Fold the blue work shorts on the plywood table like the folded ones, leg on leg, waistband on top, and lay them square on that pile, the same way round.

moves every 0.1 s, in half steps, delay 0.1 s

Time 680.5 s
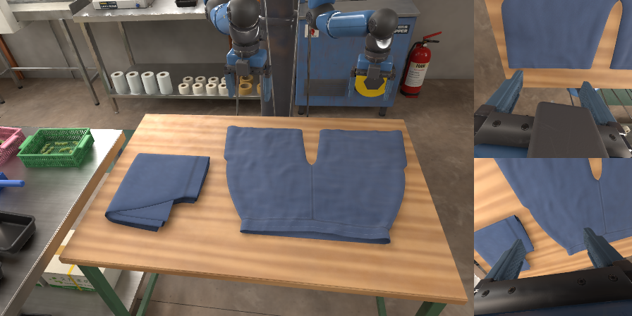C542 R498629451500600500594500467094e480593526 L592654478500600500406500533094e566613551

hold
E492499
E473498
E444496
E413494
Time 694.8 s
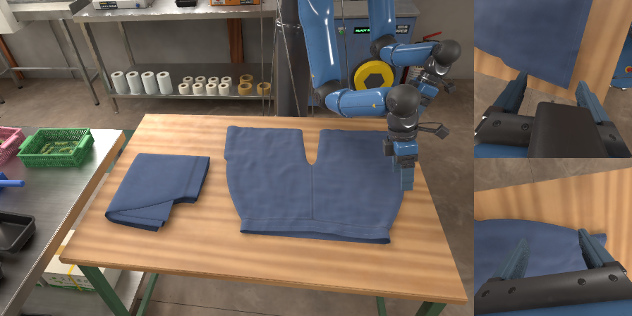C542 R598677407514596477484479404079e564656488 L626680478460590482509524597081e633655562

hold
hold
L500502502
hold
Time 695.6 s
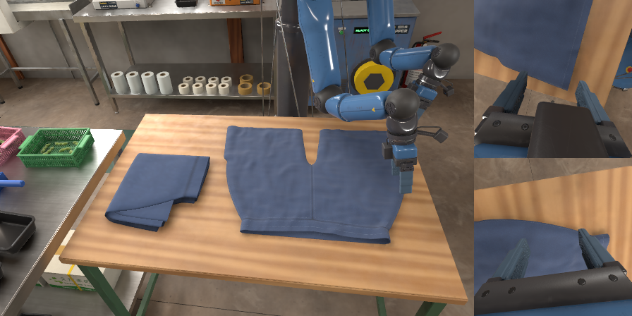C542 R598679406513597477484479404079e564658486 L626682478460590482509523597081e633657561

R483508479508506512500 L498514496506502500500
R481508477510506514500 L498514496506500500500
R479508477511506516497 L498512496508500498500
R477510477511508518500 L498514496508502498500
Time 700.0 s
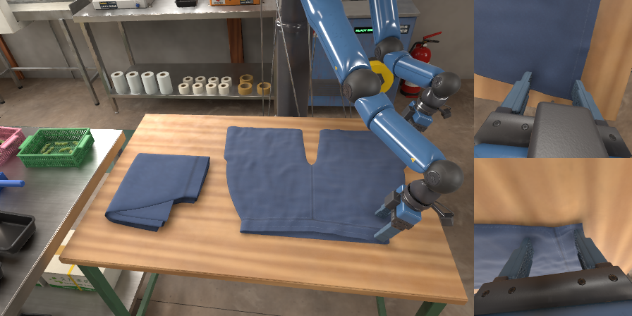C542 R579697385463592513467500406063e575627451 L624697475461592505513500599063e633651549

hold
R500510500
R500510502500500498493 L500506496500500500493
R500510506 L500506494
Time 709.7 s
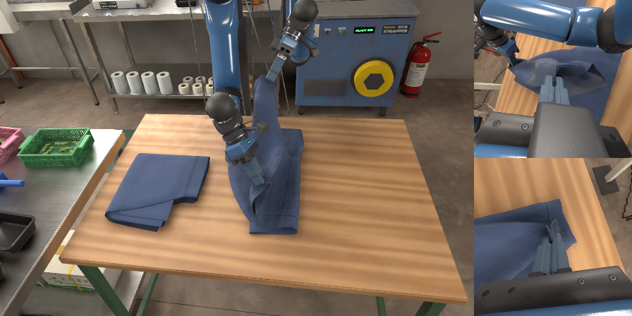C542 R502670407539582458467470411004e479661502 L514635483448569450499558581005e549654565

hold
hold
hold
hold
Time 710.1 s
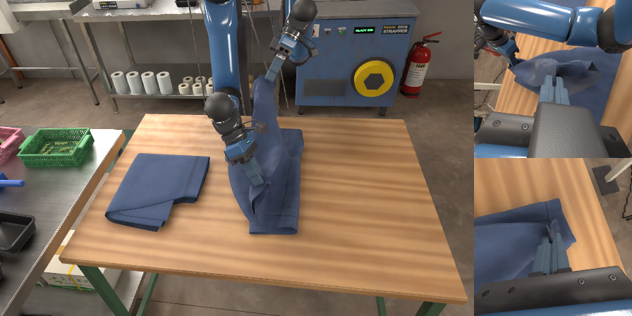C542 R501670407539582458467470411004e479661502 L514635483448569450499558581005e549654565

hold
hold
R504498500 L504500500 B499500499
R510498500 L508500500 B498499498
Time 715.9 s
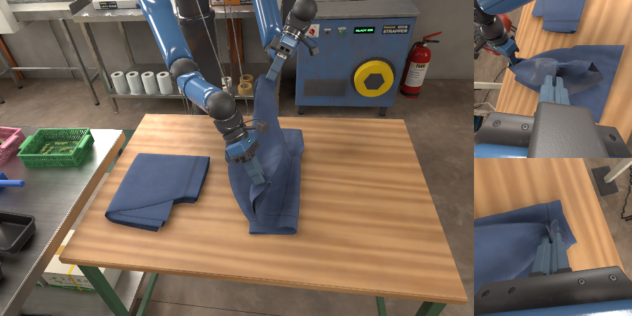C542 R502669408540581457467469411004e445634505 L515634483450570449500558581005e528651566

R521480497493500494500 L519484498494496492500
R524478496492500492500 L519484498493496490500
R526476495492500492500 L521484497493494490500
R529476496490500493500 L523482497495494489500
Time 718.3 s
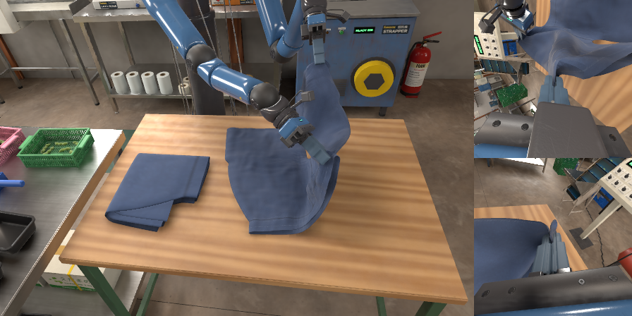C542 R544647401561541433452451427004e461623505 L552622477500566425517574565005e534648564

hold
R500498500 L500498500
hold
hold
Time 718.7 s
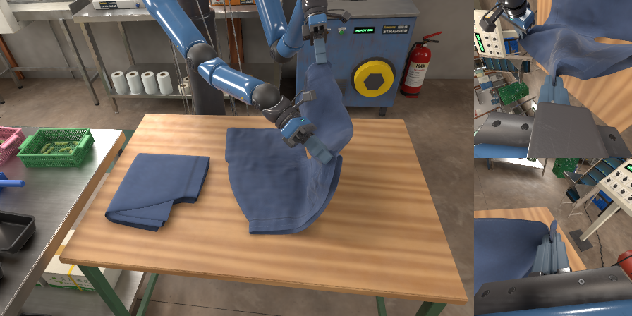C542 R545647401562540432452451427004e462622505 L553622477501566425517574565005e534649564

hold
hold
hold
hold
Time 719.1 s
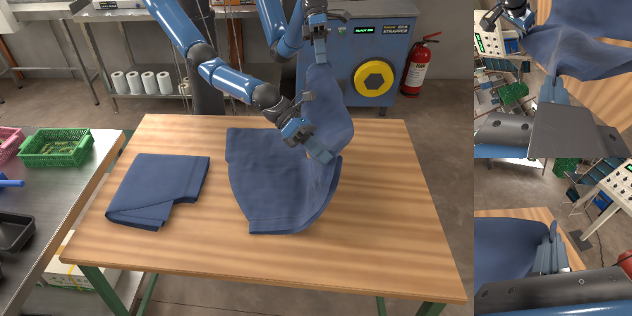C542 R545647401562540432452451427004e462622505 L553622477501566425517574565005e534649564

L498498501
hold
hold
hold
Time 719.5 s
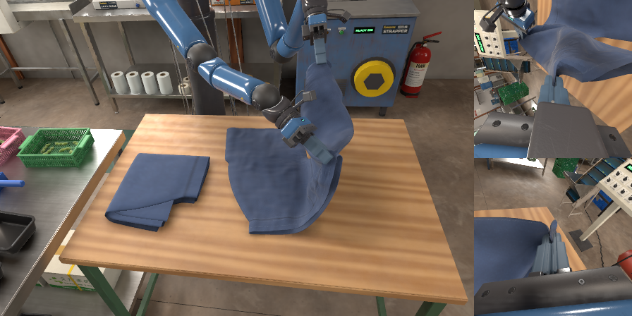C542 R545647401562540432452451427004e462622505 L553622477501566425517574565005e534649564

hold
hold
hold
hold
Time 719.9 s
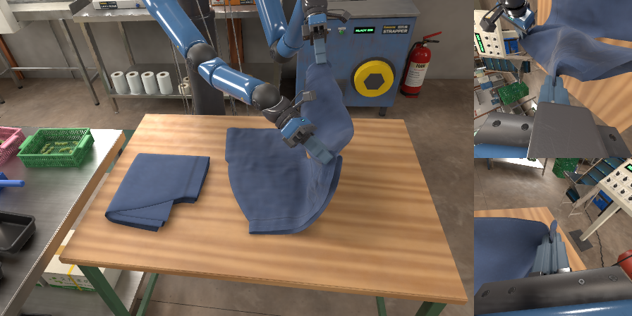C542 R545647401562540432452451427004e462622505 L553622477501566425517574565005e534649564

hold
hold
R496506500 L493508503501500497500
R491516500500500500500 L485520505
R487522501 L480528504501500497500
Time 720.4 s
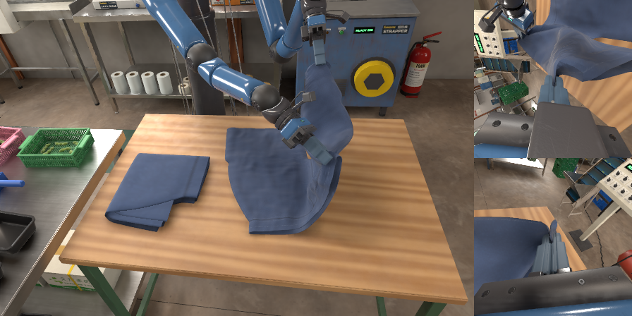C542 R544648400561540432452451427004e462622505 L552624478502566425517574565005e534649565

R488522503500498500500 L478530505504500498500
R486522502501498502500 L477530503504500498500
R486524502503498501500 L476534504503498497500
R486526502 L474536505503498497500
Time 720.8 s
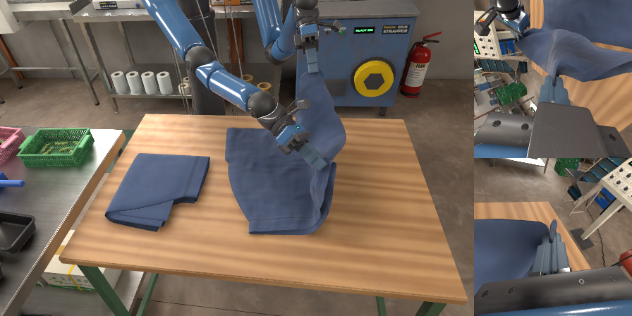C542 R541654401562542434453452426004e460624506 L547630478503568426518572567005e530652568

R483528501 L472538506503500497500
R481528502501498502500 L470540507503500497500
R482530504 L466540506504498498500
R482530504503498501500 L464542507505498498500
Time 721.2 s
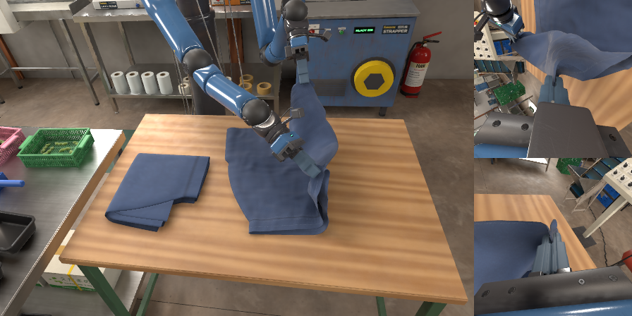C542 R538660401563543435455452425004e457627506 L541639479506569428519570569005e524656574

R479530503503498501500 L461546506507498495500
R477530502504496500500 L459546507507498495500
R476530504504496500500 L456548509507498495500
R474530505504496500500 L453548508508498494500
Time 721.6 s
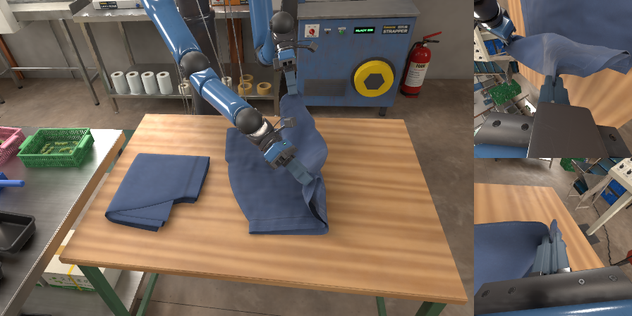C542 R533667402564545438457454422004e455629506 L532650481509573432520566573005e519659579

R474528505505496502500 L451548508508498494500
R473528503505496502500 L451548508508498494500
R472528506505496502500 L451548508510498493500
R471528504504496500500 L449546509510498493500
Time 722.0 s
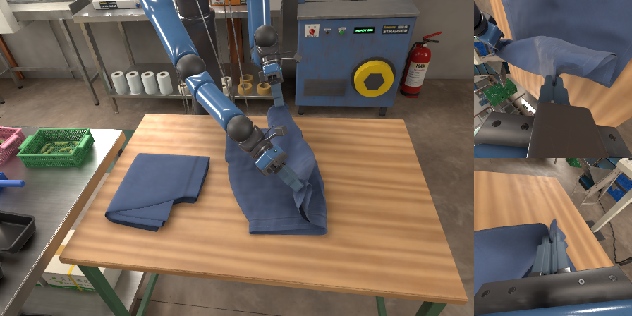C542 R528674403566548442460457419004e451631506 L521661482514576437521560577004e514661585

R471526504504496500500 L449544509509498491500
R472524506507496501500 L451542508508498492500
R471522504506496499500 L454540509508496494500
R471520504504494500500 L456536509510496493500
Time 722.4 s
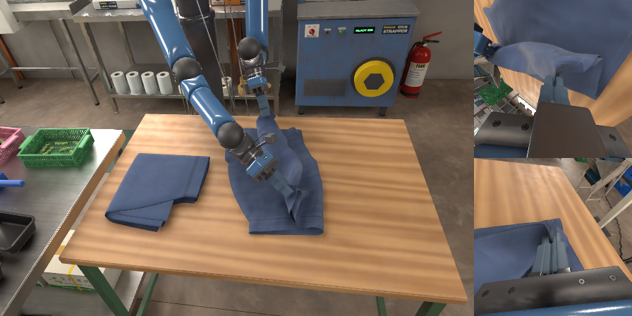C542 R521679403567551446462460416004e447633506 L511671484520579442523553581004e510662587

R471520504504494500500 L458534508510498493500
R473518503504496500500 L459532507508498494500
R476516504503496501500 L461530506507498495500
R476514504503496503500 L463526505507498495500
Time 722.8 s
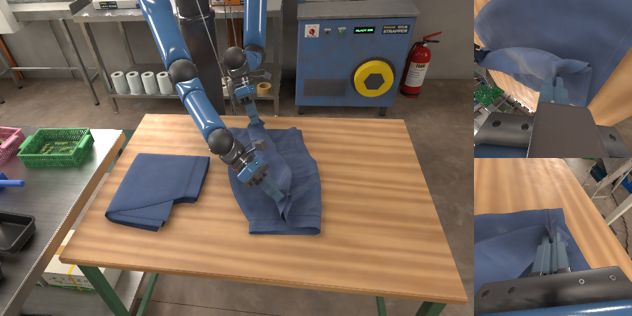C542 R515684404569552450465463414004e444635505 L501678486525582448523547585004e507662587

R476514504504496500500 L466524506507498495500
R476514504504496500500 L470522507507498495500
R476512504 L472520506507498495500
R477510503503498501500 L474518505505498496500
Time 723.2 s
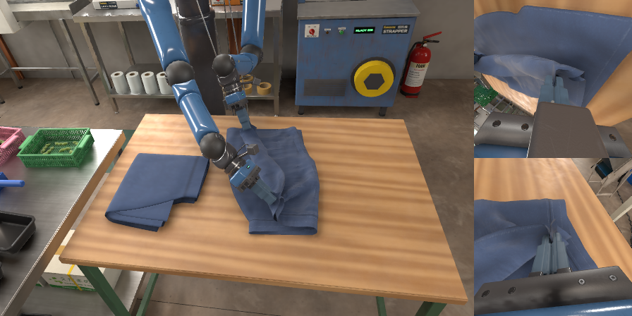C542 R510687405570554453468465412004e441635505 L494684487529583453523542588004e504661586

R479510503503496501500 L476518504505500498500
R481508502503496501500 L477516503505500498500
R482508504503496501500 L479514503
R484508503 L480512504503498497500
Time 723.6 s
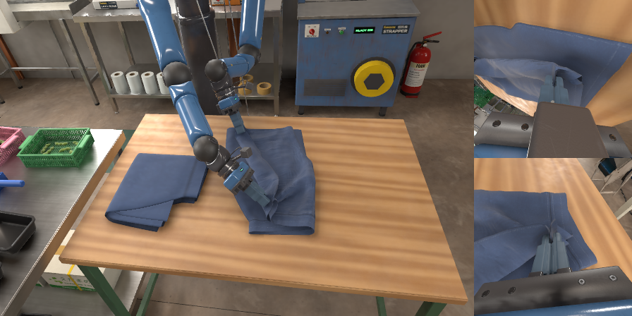C542 R505689405571555456470467411004e439636505 L489688487532584456524538589004e501660584

R484506503503498501500 L482510504
R485506505504498500500 L484510503504500498500
R486506502 L486510502504500498500
R487506501502496499500 L486508504504500498500
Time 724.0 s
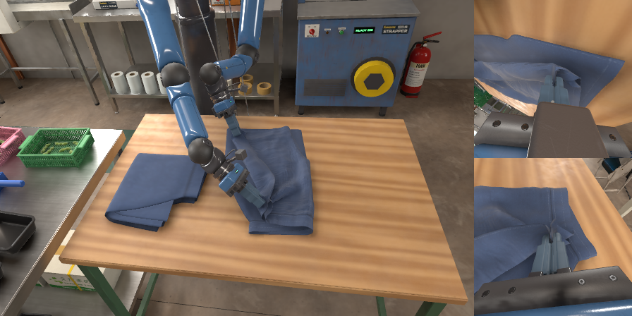C542 R502691406571556458471469410004e437637504 L485690488534584458523536590004e499660583

R488504503 L488508503504500498500
R493502503501498502500
R498500501501500502500
hold
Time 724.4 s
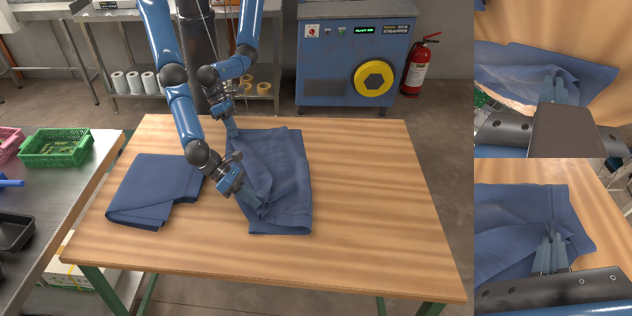C542 R500692406572557459473469409004e436637504 L483692488535584459524534591004e498659582

hold
R506492499498502501500 L513490499498500501500
R514486498497502499500 L524482496495500502500
R520482500497502499500 L533476496493502505500
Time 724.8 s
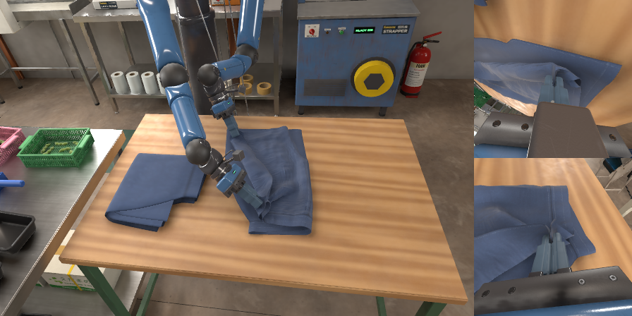C542 R501691406571557458472468409004e436637504 L485690488534584458523536590004e498659583

R522480499496504500500 L540474496493502505500
R525478498496504500500 L541470493493502503500
R525476498496504500500 L543468494493502503500
R527472497495504498500 L547466492493502505500
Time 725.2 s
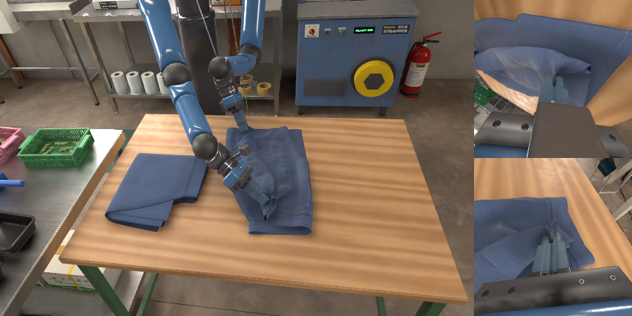C542 R506686406570555455469466411004e438638506 L494684487531583453523541588004e502661585

R529474496495504498500 L549462492492502506500
R531470495496506500500 L550456493490504507500
R533468496496506500500 L552454494490504507500
R536466497495506498500 L553448492490504507500
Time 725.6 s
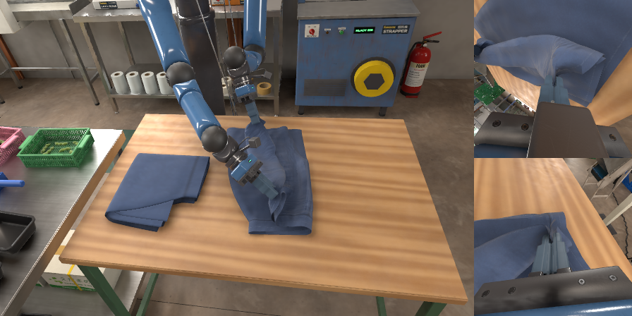C542 R512680405568553450466463414004e441638507 L505675485525581447523548584004e507662587

R537462495493506499500 L555444491487504506500
R535462495493506499500 L555440491487504506500
R538462496493506499500 L555438491488504507500
R539460494493506499500 L555436491487504510500
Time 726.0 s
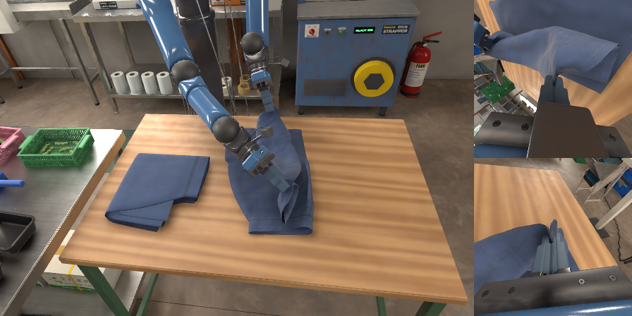C542 R520673404567550445461459417004e445636508 L517663483519577439523557579004e511662586

R539460494493506499500 L556436493488502507500
R537462495495506498500 L554436494488504507500
R536462497495506498500 L551436493488504507500
R533462496495504498500 L551442493492502506500
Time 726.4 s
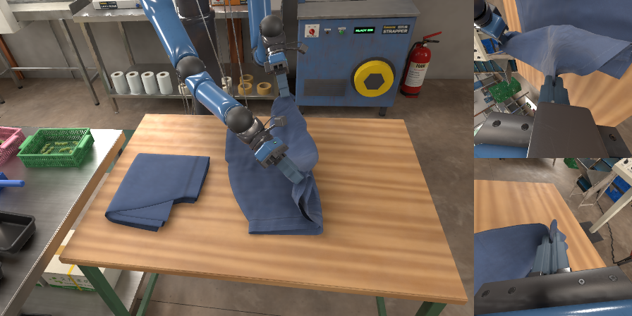C542 R529664402565546440457456421004e451633507 L529649481512572432521565573004e516660581

R533464496495504498500 L551444493492502506500
R533466494493504499500 L547448492494504507500
R531468497496504500500 L545450493494502507500
R527470497496504500500 L543454494495502504500
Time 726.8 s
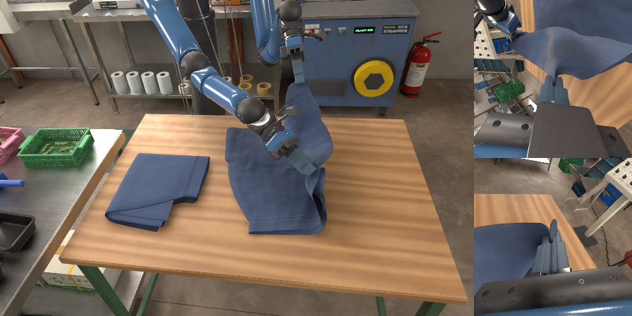C542 R537657402563543436455454424004e455629506 L540637480507569428519570569004e522657574

R524472496496504500500 L541458495495502504500
R523474498 L538462496495502504500
R522474499497502499500 L535464495495502504500
R519478498495504498500 L531468495
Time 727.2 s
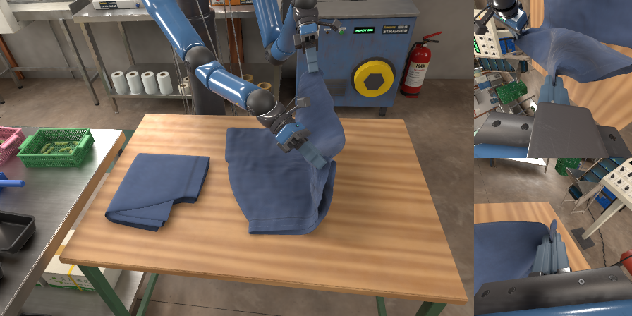C542 R542651401562542434453452426004e460625505 L549628478504567426518573566004e529653569

R516480497 L525474498496500502500
R506496499 L511494500
R496510502 L496514502501498497500
R492518501500498500500 L488526503502498495500
